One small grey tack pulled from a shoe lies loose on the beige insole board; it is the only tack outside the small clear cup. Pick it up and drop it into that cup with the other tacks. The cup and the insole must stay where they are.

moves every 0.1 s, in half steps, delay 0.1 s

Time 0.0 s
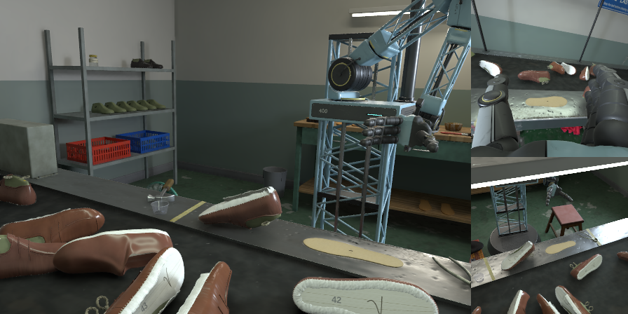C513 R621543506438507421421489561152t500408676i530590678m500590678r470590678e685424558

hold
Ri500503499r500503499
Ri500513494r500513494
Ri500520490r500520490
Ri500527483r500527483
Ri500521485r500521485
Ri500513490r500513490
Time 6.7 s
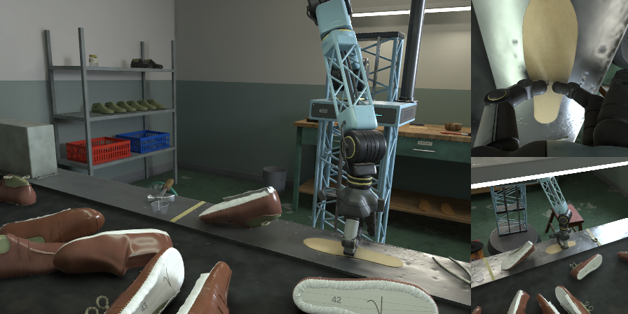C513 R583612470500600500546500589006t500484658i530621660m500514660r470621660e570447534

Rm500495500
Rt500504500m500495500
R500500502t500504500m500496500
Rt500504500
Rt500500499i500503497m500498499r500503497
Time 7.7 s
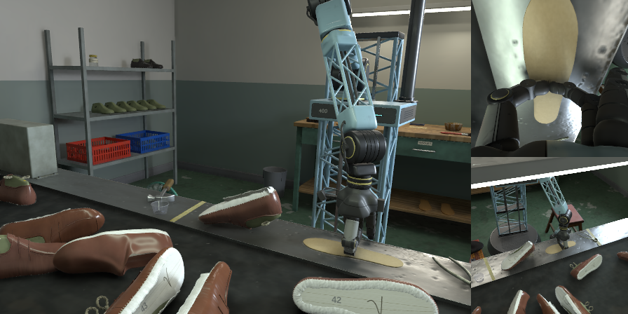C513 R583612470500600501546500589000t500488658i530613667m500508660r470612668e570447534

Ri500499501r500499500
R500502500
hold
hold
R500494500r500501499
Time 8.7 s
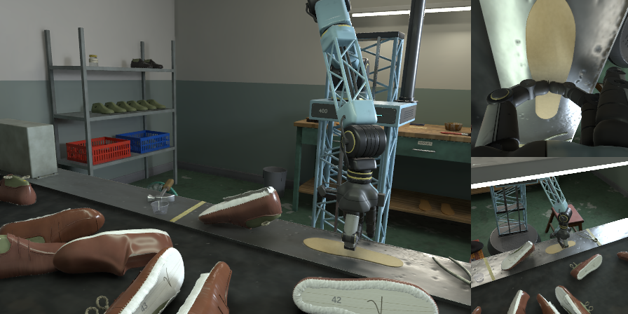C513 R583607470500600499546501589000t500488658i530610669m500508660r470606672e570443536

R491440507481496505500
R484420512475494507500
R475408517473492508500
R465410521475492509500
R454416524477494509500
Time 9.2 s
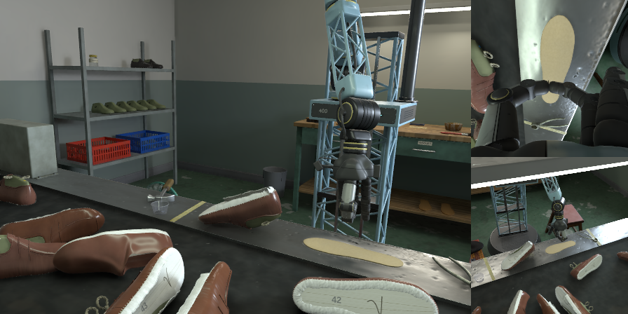C513 R578588473495597478540522589000t500488658i530610669m500508660r470606672e578421548

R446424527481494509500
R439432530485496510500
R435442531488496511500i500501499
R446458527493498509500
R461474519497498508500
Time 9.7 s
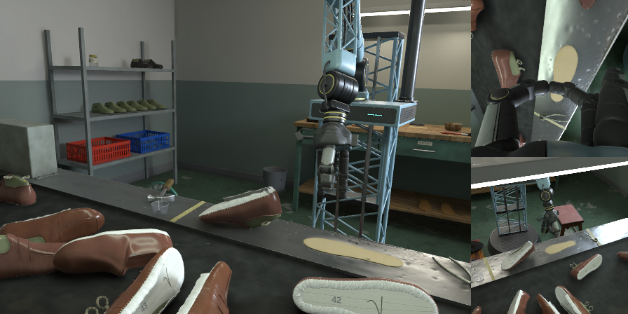C513 R564571480488593465534537587000t500488658i530608670m500507660r470606672e585406560

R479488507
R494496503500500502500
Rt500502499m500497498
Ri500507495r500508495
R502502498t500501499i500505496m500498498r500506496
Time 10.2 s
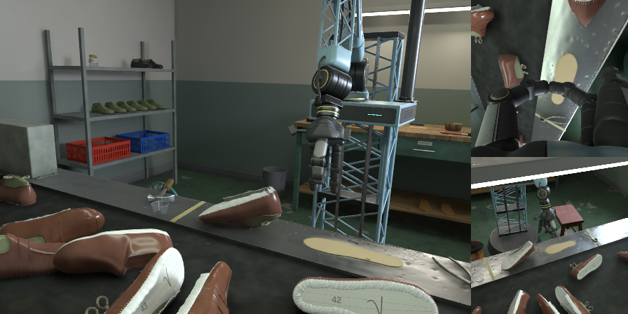C513 R561570481487592464533538586000t500488658i530607671m500507660r470606671e586405561

R511502491504500499500t500499499i500505496m500501499
R525504479511500495500t500495500i500511491m500507500r500509493
R548512460517502492500t500492501i500512491m500510501r500516487e447530491
R566522444519502491500t500493501i500519485e456548468
R581538436521502491500m500505500
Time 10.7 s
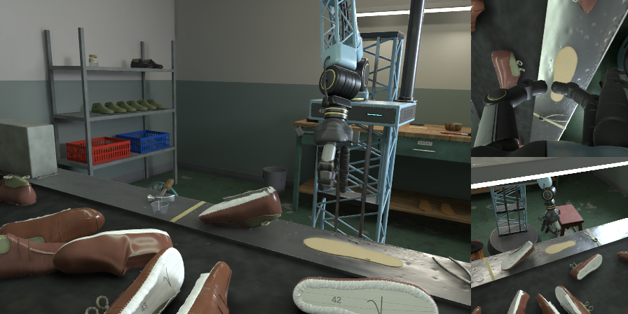C513 R570572474490596474535527589011t500482658i530616665m500516660r470619662e578411558

R577552440521502491500t500499500i500510491m500501500r500505496
R568570447521502491500i500503497r500505496
R561580452519502491500i500502498r500503497
R546586462517502492500
R532584474513500494500r500502498
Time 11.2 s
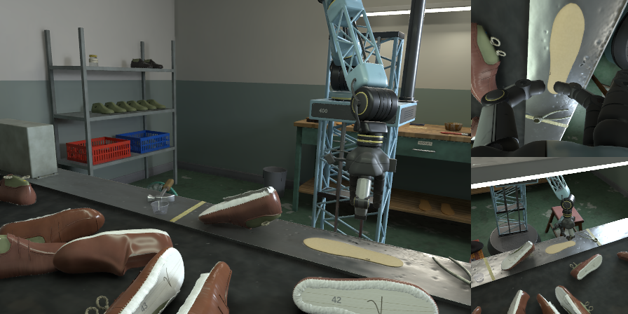C513 R587590461497600493539507592013t500480658i530622659m500517660r470622659e573433541

R518574484511500495500
R511560491508500497500
R503542496505502497500
R500526498
R500510500500500500500
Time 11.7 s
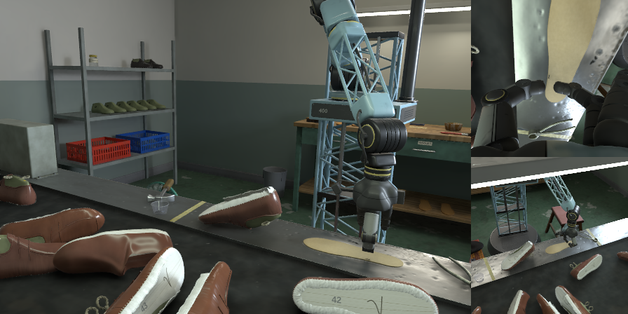C513 R590604459500600500540500592013t500480658i530623659m500517660r470623659e572447533

hold
hold
R498500500
hold
hold
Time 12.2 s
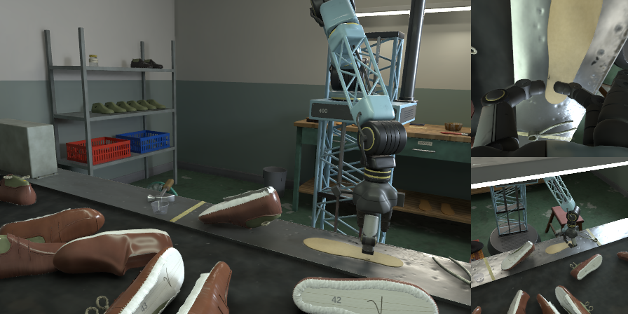C513 R590604459500600500539500592013t500480658i530623659m500517660r470623659e572447533

R502506500500506500500
R502514498500514500500
R502524498500520500500
R500528498498520500500
R502526500498514500500
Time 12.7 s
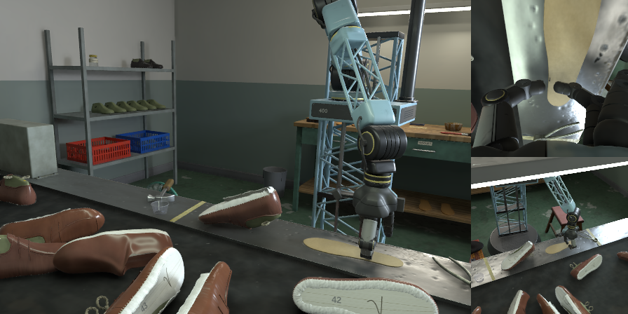C513 R590609459500600500550500587013t500480658i530623659m500517660r470623659e574450531

R500518500
R500512502
R500508502
hold
R500502500
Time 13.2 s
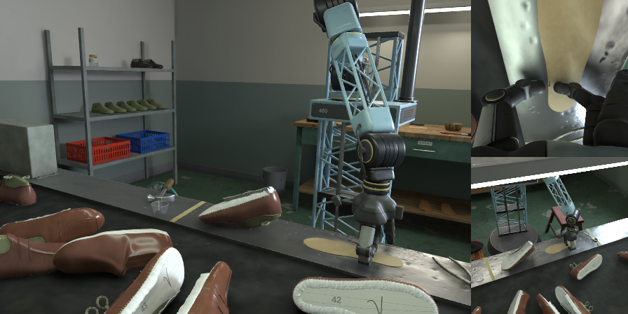C513 R590612459500600499552501585013t500480658i530623659m500517660r470623659e574452530

hold
hold
Rm500501500
Rt500502500i500502498m500499500r500502498
Rt500505500m500495500
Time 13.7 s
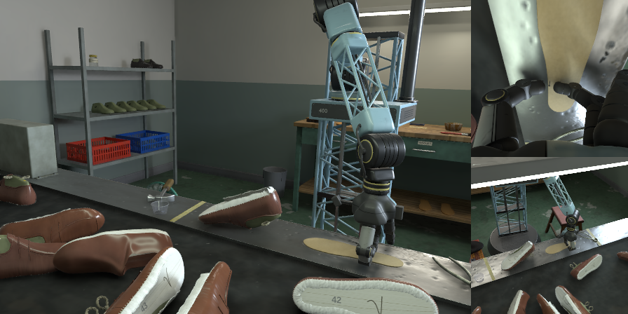C513 R590612459500600499552501586013t500481658i530623659m500517660r470623659e574452530

hold
Rt500504500m500496500
Rt500499500m500496501
Rm500496501
R500502500m500496501
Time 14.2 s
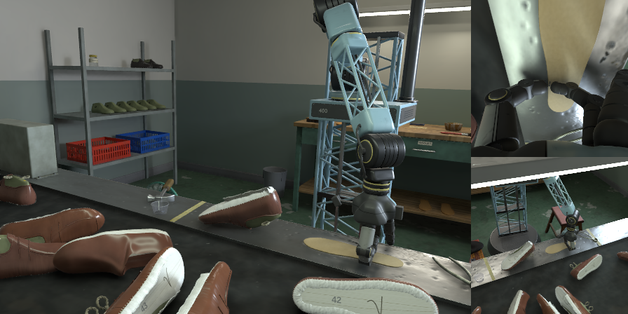C513 R590612459500600499552501586003t500483658i530622659m500510660r470622660e574452530

Rt500502499m500499499
R500502500t500504498i500500499m500497498r500500499
Rt500505498i500496504m500497498r500496503
Ri500494505r500494505
Ri500494505r500495504
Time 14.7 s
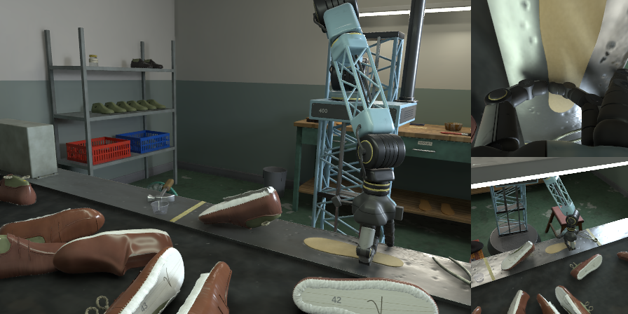C513 R590612459500600500552500586000t500486657i530618663m500507658r470617663e574452530

R498502498500500500500t500502499i500494505m500498499r500495504
R500500500i500494504
Rt500502499i500495504r500495503
Ri500495503r500496503
Ri500494504
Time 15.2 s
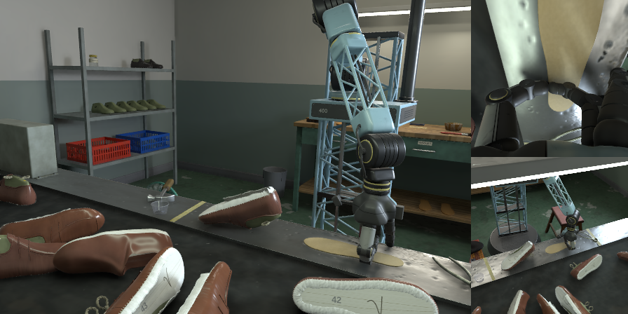C513 R591612459501600501552499586000t500487657i530614666m500507658r470614666e574452530

Rr500494504
Ri500492505r500496503
R498498498r500497502
R496490497i500492505r500496502
R496484497i500492505r500497502
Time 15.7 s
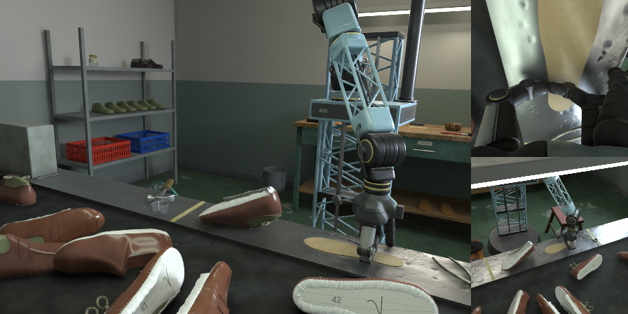C513 R591611459501600501552499586000t500487657i530611668m500507658r470612667e574452530

R498480500i500493504
R500476502496500501500i500495503
R498470502491498505500i500496502r500504497
R491454507486496510500i500497502
R484434512480496515500
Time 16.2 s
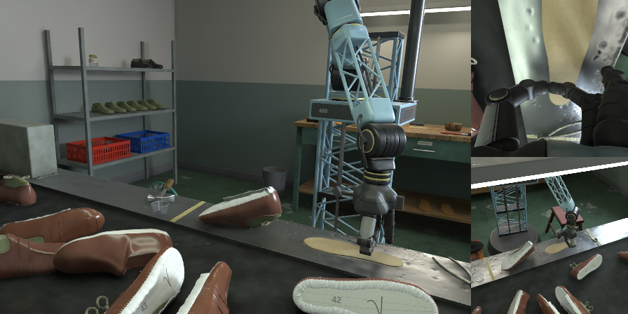C513 R589604459497600495551506586000t500487657i530601673m500507658r470606671e577443533

R475416517475494517500
R465412521477494519500
R454418526481496518500i500500499
R448424529486496516500i500501499
R441428534490496517500i500500499
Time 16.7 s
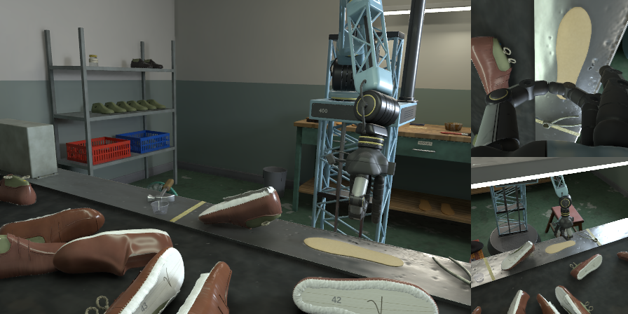C513 R580583464484596476544529585000t500487657i530600674m500507658r470606672e593419544

R437434534492496515500
R444448529496498514500i500499500
R455466522499500510500
R474482515
hold
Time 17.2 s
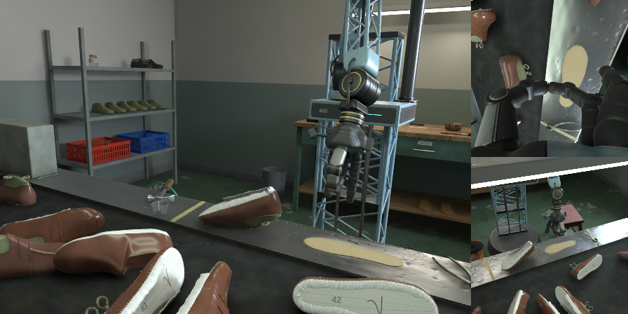C513 R567572471475593471539536584000t500487657i530600673m500507658r470606672e598410551

hold
hold
R487490506499500504500
R468480516499498506500
R443468531501498508500
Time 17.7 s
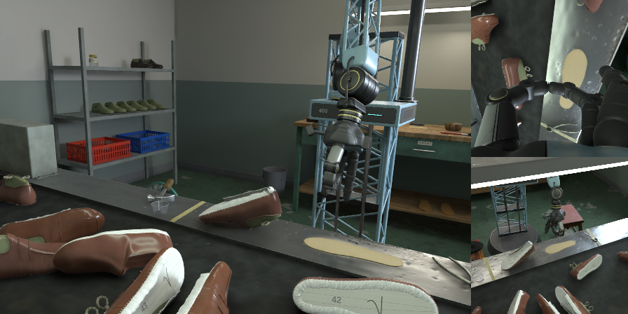C513 R564569472473592471538538585000t500487657i530599673m500507658r470606672e599408552

R422462542503498510500
R407460548504500513500
R404464549504500513500e486480528
R402474549506500513500e481486524
R400480549511500512500e469492520
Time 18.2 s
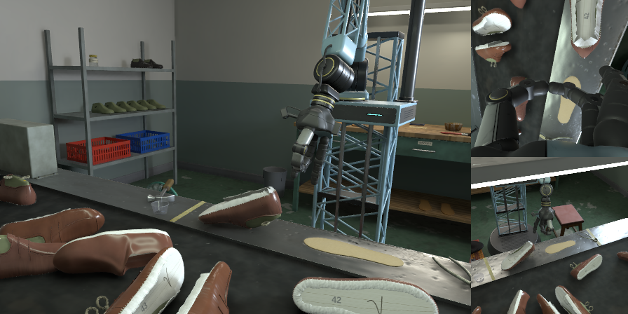C513 R541560484464590474533538586000t500487657i530599673m500507658r470606672e595402560

R398486551513502512500e459498517
R398492551513502510500e458504512
R400500551513502510500e456510508
R400508551515502510500e455516502
R398514549515502510500e454522496
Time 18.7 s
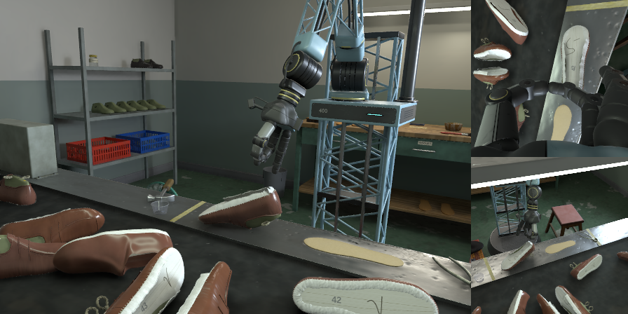C513 R515559497456589485531531590000t500487657i530599673m500507658r470606672e583404564

R401518547517502508500e455526492
R402524549517504508500
R403528547517504508500
R403534547517504508500
R405538548519504509500
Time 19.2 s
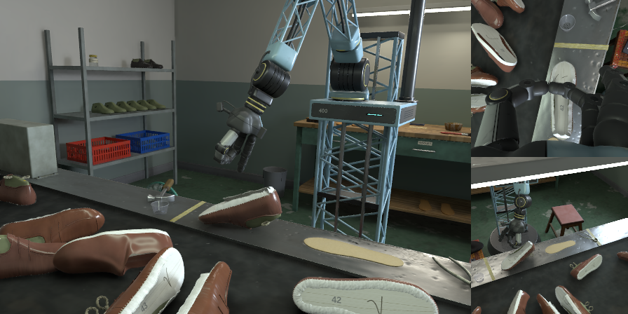C513 R490566509450587499532519593000t500487657i530599673m500507658r470606672e570412561

R407546546519504507500
R409550544521504507500
R411556542521504507500
R416560541521504507500
R418564539521504507500
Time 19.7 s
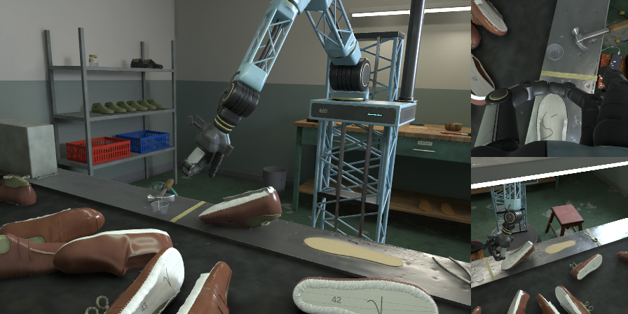C513 R466579521446582517534504594000t500487657i530599673m500507658r470606672e556429555

R418568537521506507500
R427570534519506507500
R435566530519504507500
R450556523516502504500
R464548515514502504500
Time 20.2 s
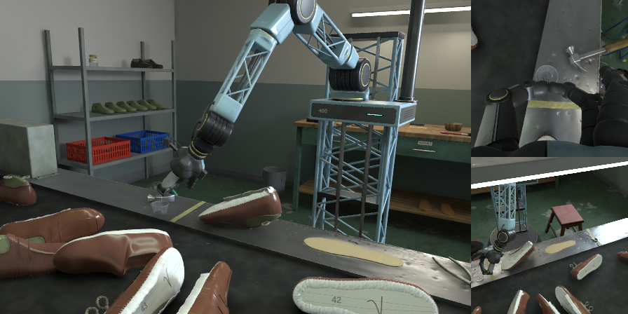C513 R449594529444576532538490592000t500487657i530599673m500507658r470606672e546447550

R479534509510502503500
R489522505508502503500
R496508501
hold
hold
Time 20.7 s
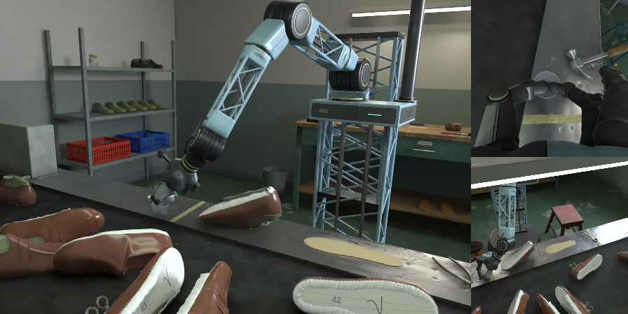C513 R445601531443573538540484590000t500487657i530599673m500507658r470606672e542459547

hold
Rt500501500i500503499m500499500r500504497
Rt500498500i500511494m500504501r500509494
Rt500494501i500521487m500509502r500517487
Rt500493501i500519487m500511501r500514489
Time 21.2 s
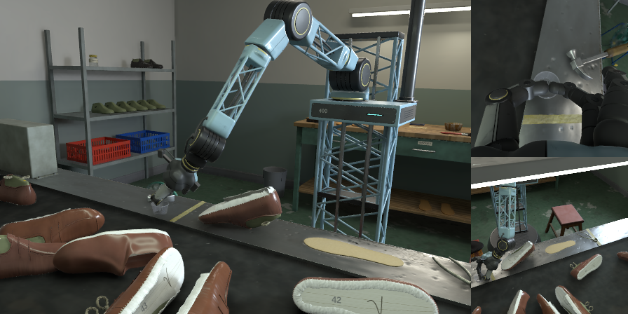C513 R445601531443573538540484590002t500485657i530611667m500511659r470612667e542459547

Ri500514489m500508501r500508494
Ri500505495r500505496
Ri500505496r500505496
Rr500505495
R500490500r500504496
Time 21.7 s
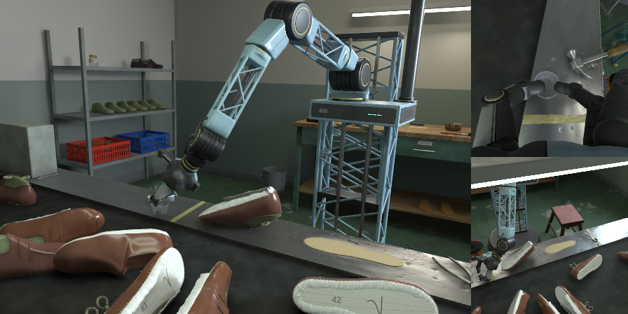C513 R445601531443573538540484590015t500480658i530624658m500518660r470621660e542459547

R504474499i500501499r500504496
R515454490r500503497
R531438478
R545438470
R549450466r500503497
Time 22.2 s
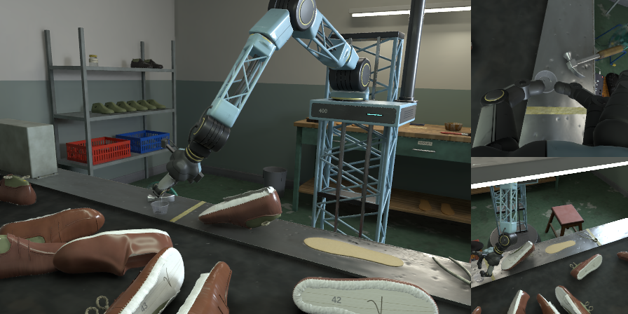C513 R450589527442573537540485591016t500479658i530625657m500518660r470619662e547449548

R542468471r500503497
R529482480r500503497
R517492490r500503497
Rr500503497
hold
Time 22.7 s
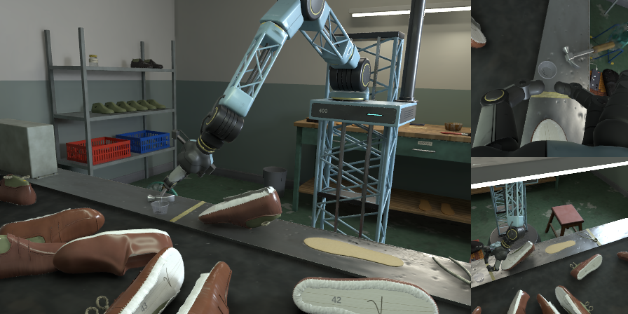C513 R457584523443573538540485590016t500479658i530625657m500518660r470616664e552445547

Rr500505496
Rr500506495
Rr500506495
Rr500505496
Rr500505496
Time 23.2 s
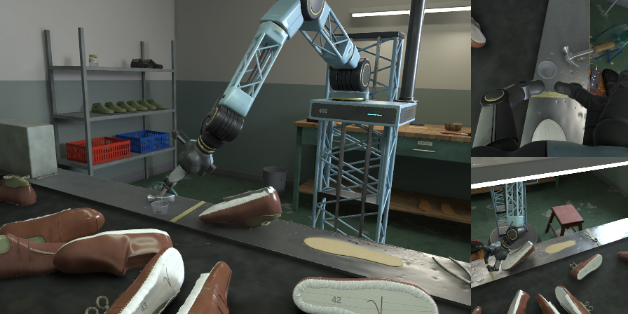C513 R457584523443573538540484590016t500479658i530625657m500518660r470620661e552445547

Rr500504496
hold
Rr500503497
Rr500503497
hold
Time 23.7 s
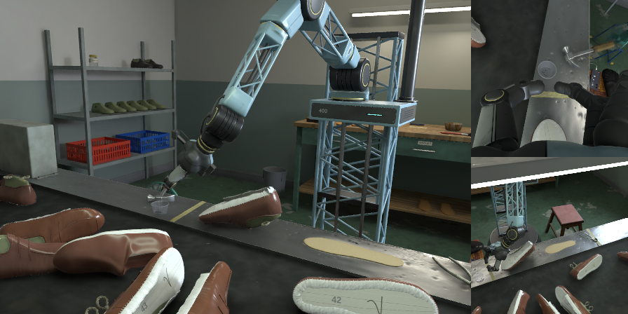C513 R457584523443573538540484590016t500479658i530625657m500518660r470621660e552445547

hold
Rr500503497
hold
Rr500503497
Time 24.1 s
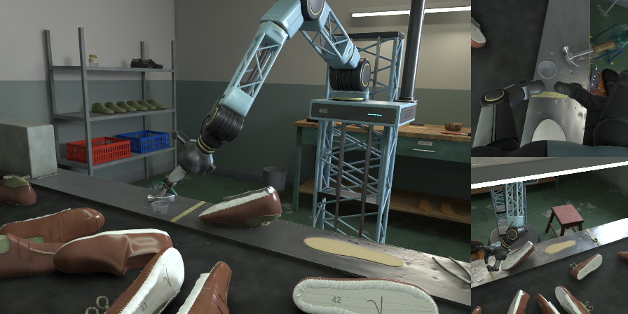C513 R457584523443573538540484590016t500479658i530625657m500518660r470619662e552445547

Rr500503497
Rr500503497
Rr500503497
Rr500503497
hold
Rr500505496
Rr500506495
Rr500506495
Rr500505496
Rr500505496
Rr500504496
hold
Rr500503497
Rr500503497
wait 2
Rr500503497
done
